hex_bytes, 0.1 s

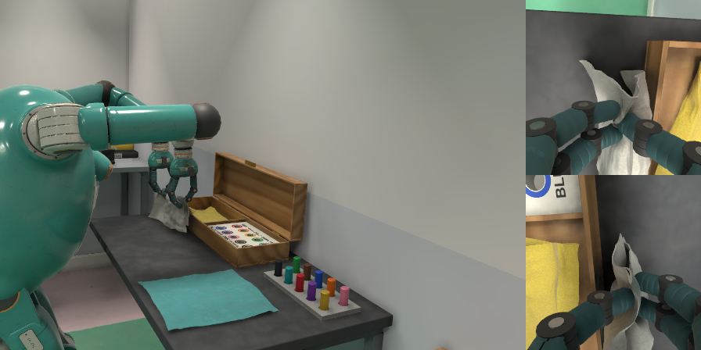R -226 401 1502, 7 100 4, -87 8 -48, 0, tips 0 9 140, 12 24 146, -12 23 146. L -327 405 1634, 6 100 3, 88 -7 48, 0, tips 0 12 142, 12 -3 142, -12 1 146. Base. Camera 508, 1 19 98, 100 -6 0

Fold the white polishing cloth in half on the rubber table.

8037BE829800800800FFF80080080080080080080080080080683C8317D7818804FFF800800800800800800800800800800800800
